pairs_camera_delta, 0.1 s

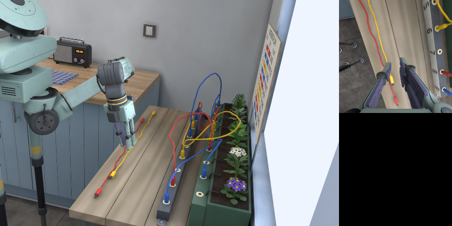R -146 98 1077, 13 89 44, 89 9 -45, 21. Base. Camera 628, 10 -91 -40

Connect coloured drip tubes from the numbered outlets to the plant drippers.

position x=-21 y=+27 z=-25 rotation rx=-2.1 ry=-9.2 rz=+3.6
